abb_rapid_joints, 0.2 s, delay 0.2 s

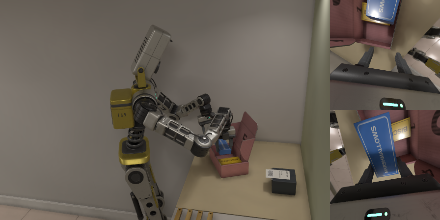R joints 61 31 -66 97 66 -100 -31, 449 -127 940, 0 0 -100, 100 0 0, 60. L joints 36 13 -42 110 37 -111 -34, 417 43 946, 17 -17 -97, -99 -3 -16, 60. Torso joints 474. Base. Camera 47 -1762 1897, 6 92 -39, 99 -9 -6
T_ROB_R: MoveAbsJ [61.1,31.0,-66.3,97.1,66.1,-100.1,-31.2], vmax, fine, tool0;
T_ROB_R: g_MoveTo 59.9;
T_ROB_L: MoveAbsJ [36.1,13.1,-41.8,109.5,37.1,-110.7,-34.3], vmax, fine, tool0;
T_ROB_L: g_MoveTo 60.4;
Set_torso [474.0];
Set_base [0.0,0.0,0.0];

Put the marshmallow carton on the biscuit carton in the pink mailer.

T_ROB_R: MoveAbsJ [59.9,22.4,-69.8,83.3,61.7,-93.6,-37.8], vmax, fine, tool0;
T_ROB_R: g_MoveTo 58.1;
Set_base [-0.3,0.0,0.0];
